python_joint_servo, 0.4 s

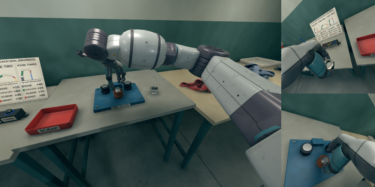R joints 131 41 -83 108 -119 112 -72, 774 -185 120, 1 1 -100, 64 -77 0, 67, tips 21 15 153, 30 101 155, 6 102 154. L joints 149 79 -95 121 74 -80 53, 669 407 170, 0 0 -100, -98 -18 0, 44, tips 22 -25 153, 30 -89 155, 6 -89 155. Torso joints 281. Camera 254 -45 399, 72 -42 -56, -51 -86 0
right.servo_j([2.288, 0.722, -1.456, 1.883, -2.073, 1.957, -1.260])
right.gripper.move(0.067)
right.move_thumb(0.021, 0.015, 0.153)
right.move_index(0.030, 0.101, 0.155)
right.move_middle(0.006, 0.102, 0.154)
left.servo_j([2.602, 1.384, -1.651, 2.114, 1.285, -1.398, 0.920])
left.gripper.move(0.044)
left.move_thumb(0.022, -0.025, 0.153)
left.move_index(0.030, -0.089, 0.155)
left.move_middle(0.006, -0.089, 0.155)
torso.move(0.281)

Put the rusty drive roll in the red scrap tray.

right.servo_j([2.299, 0.726, -1.503, 1.886, -2.068, 1.922, -1.239])
right.move_thumb(0.022, 0.014, 0.153)
right.move_index(0.030, 0.102, 0.155)
right.move_middle(0.006, 0.102, 0.155)
left.servo_j([2.598, 1.385, -1.653, 2.115, 1.287, -1.390, 0.913])
left.gripper.move(0.029)
left.move_thumb(0.024, -0.052, 0.147)
left.move_index(0.029, -0.072, 0.150)
left.move_middle(0.006, -0.081, 0.152)
torso.move(0.284)
